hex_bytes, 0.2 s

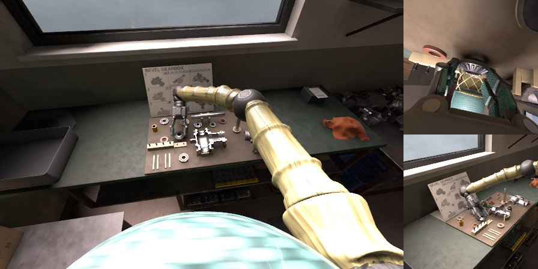R -128 686 610, -2 57 -82, 100 -1 -3, 59. Base. Head -2 49. Camera 739, 0 75 66, 100 0 0

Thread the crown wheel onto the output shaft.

6EB8C46B379F8E1963928800800800800800
